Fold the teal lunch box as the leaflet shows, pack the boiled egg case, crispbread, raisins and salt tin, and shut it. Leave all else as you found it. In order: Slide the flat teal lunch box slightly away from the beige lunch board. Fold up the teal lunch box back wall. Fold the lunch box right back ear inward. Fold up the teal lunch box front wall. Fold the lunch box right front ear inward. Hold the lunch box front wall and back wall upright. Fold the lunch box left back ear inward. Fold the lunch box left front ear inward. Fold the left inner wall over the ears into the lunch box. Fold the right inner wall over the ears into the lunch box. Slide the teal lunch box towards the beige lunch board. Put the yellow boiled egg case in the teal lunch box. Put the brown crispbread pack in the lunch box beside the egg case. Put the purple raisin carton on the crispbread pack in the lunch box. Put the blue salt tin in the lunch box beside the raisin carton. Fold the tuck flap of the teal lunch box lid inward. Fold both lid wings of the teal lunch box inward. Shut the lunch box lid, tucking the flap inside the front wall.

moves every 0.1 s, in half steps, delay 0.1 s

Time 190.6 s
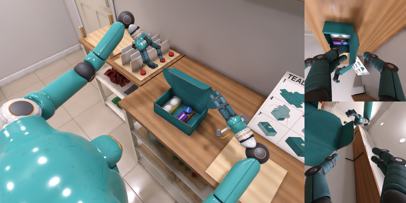C550 R557635368453473584460422453080t500451646i512548647m488548647e534676270 L500638435559577476554485583040t500529645i512472647m488472647e418632408

R518498505491490457500t500511500i500488500m500489500
R522492504490488450500t500510500i500488500m500489500
R521496506490488450500t500509500i500488500m500488500
R518494505490488450500t500511500i500490500m500489500
R518496505490486450500t500508499i500494499m500494499
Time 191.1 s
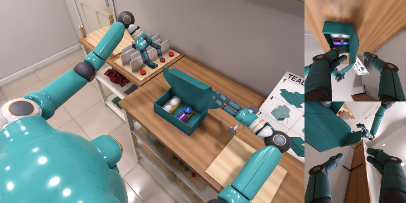C550 R562635369440501580436440452053t500464646i512533647m488534647e545663274 L500638435559577476554485583040t500529645i512472647m488472647e418632408

R518496505490486450500t500502500i500497500m500497500
R517494507490488450500t500505499i500496500m500495499
R518494505490488450500t500514496i500489498m500488497
R518496505490488450500t500504499i500498499m500497499
R514502507490488450500t500497501i500502501m500503501
